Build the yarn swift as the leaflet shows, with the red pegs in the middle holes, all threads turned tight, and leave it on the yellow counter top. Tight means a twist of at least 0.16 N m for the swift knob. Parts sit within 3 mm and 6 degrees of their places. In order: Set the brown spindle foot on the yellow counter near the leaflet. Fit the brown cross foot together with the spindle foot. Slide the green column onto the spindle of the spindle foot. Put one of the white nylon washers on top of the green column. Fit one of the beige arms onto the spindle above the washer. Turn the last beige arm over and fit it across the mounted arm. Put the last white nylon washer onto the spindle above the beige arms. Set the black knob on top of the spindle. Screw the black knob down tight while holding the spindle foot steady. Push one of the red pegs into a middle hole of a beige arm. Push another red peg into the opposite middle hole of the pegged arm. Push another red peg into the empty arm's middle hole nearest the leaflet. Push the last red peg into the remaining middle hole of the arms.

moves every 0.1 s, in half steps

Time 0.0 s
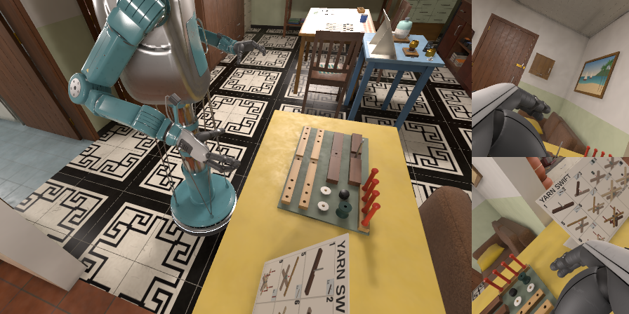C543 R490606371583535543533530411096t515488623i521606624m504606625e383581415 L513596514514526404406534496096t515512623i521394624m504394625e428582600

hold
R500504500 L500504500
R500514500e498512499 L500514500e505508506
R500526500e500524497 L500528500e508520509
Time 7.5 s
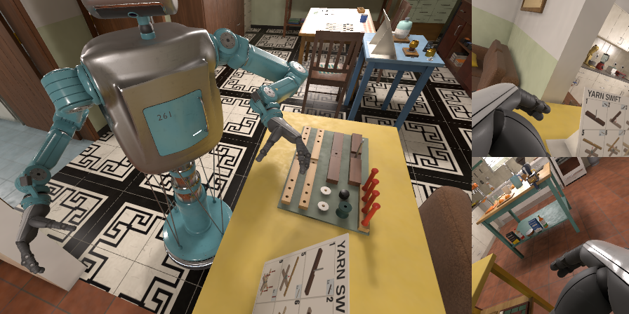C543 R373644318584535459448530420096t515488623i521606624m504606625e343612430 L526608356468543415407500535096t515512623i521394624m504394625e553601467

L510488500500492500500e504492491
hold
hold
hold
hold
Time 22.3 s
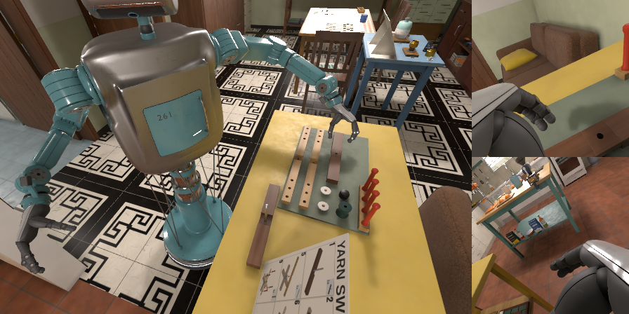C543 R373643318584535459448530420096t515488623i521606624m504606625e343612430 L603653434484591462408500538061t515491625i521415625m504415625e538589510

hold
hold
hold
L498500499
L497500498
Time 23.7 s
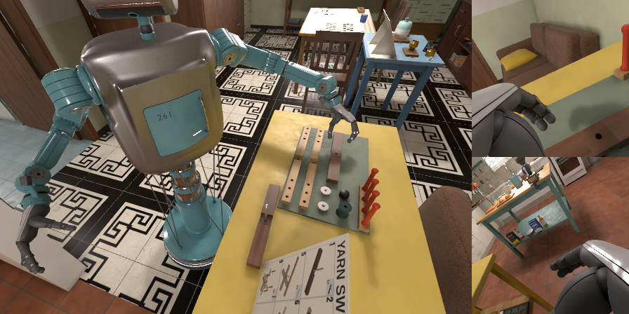C543 R373643318584535459448530420096t515488623i521606624m504606625e343612430 L603653434485591462408500538061t515491625i521415625m504415625e532602508

L500502500
hold
hold
hold
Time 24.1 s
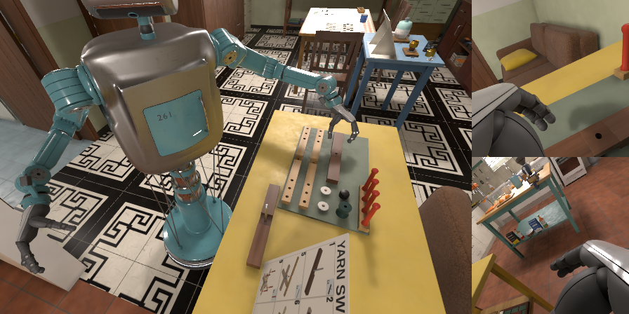C543 R373643318584535459448530420096t515488623i521606624m504606625e343612430 L603654434485591463408500538061t515491625i521415625m504415625e531606506

L496512492t500495500i500503500m500503500
L494526485t500494500i500505500m500505500
L492536481t500494500m500505500
L492538481t500495500i500505500m500505500
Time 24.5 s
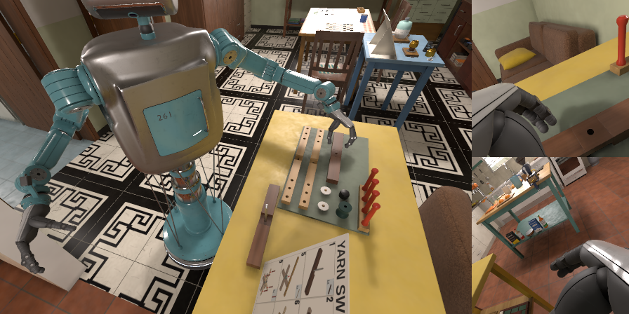C543 R373643318584535459448530420096t515488623i521606624m504606625e343612430 L601659431484591463408500538051t515486625i521420625m504420625e531608505

L492534484497502500500t500496500i500505500m500505500
L496526489496502502500t500496500i500505500m500505500
L499516494t500496500i500505500m500505500
Lt500496500i500505500m500505500
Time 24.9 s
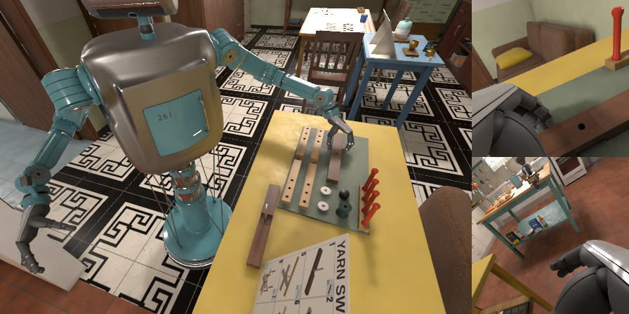C543 R373643318584535459448530420096t515488623i521606624m504606625e343612430 L601664429484591461408500539040t515481625i521426625m504426625e530611502

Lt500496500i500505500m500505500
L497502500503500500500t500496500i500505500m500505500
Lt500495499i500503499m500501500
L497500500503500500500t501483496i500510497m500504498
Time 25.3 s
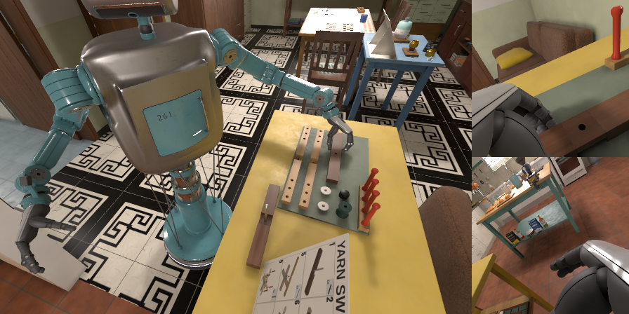C543 R373644318584535459448530420096t515488623i521606624m504606625e343612430 L600664429484591462408500539037t515480625i521428625m504428625e530611502

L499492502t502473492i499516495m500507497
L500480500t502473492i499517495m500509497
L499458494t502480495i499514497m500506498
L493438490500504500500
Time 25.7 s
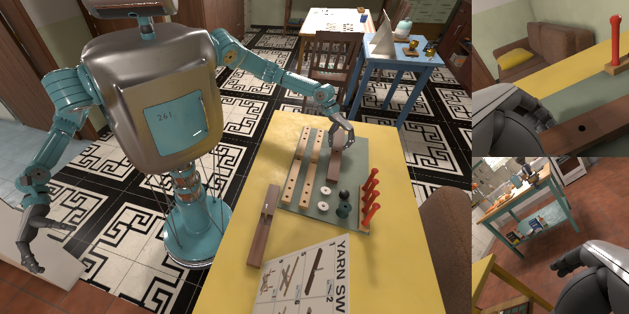C543 R373643318584535459448530420096t515488623i521606624m504606625e343612430 L600658428484591463408500539035t515478624i520429625m504428625e531609504

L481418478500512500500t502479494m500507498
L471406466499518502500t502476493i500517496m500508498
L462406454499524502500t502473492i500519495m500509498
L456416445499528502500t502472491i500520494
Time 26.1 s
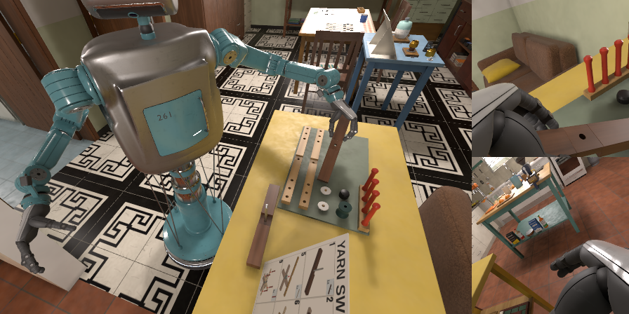C543 R373643318584535459448530420096t515488623i521606624m504606625e343612430 L593639421479591465415500552034t515478624i521429625m504428625e534602505

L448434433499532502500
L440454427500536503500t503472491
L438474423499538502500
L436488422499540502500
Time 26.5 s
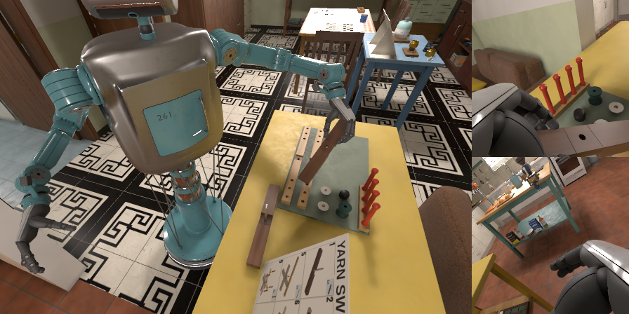C543 R373644318584535459448530420096t515488623i521606624m504606625e343612430 L580631406469591472431499573034t515478624i521429625m504428625e542595501

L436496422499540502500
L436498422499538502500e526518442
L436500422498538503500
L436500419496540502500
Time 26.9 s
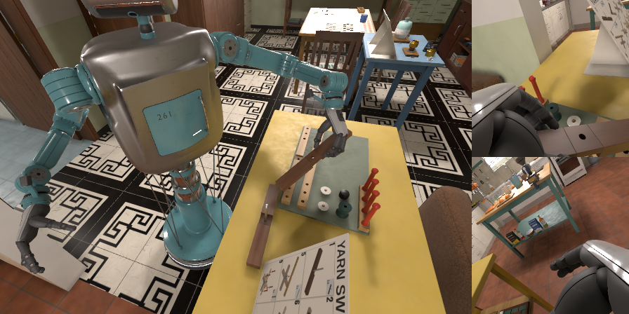C543 R373643318584535459448530420096t515488623i521606624m504606625e343612430 L566631390462591482455498589034t515478624i521429625m504428625e548597489

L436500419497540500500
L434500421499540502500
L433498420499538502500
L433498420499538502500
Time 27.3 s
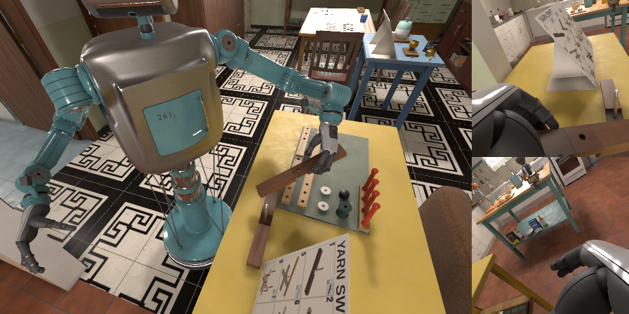C543 R373643318584535459448530420096t515488623i521606624m504606625e343612430 L551631373458590493482499598034t515478624i521429625m504428625e550606470

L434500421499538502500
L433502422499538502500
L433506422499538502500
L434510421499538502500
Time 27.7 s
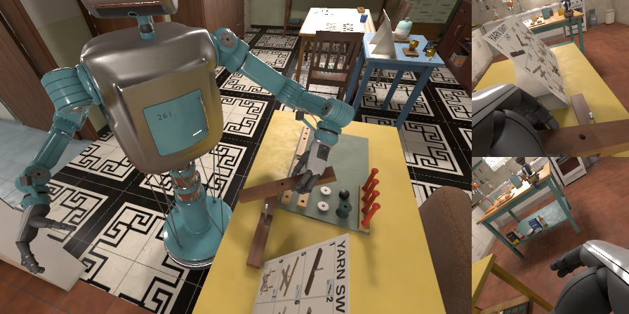C543 R373643318584535459448530420096t515488623i521606624m504606625e343612430 L537632357456590506511499599034t515478624i521429625m504428625e548609448

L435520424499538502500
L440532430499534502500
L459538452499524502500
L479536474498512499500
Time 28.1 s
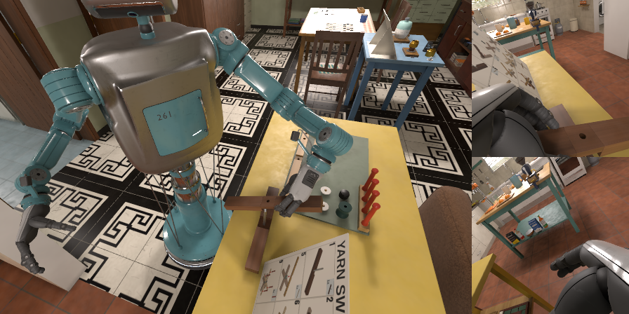C543 R373644318584535459448530420096t515488623i521606624m504606625e343612430 L526638345458589515532500595034t515478624i521429625m504428625e542608429

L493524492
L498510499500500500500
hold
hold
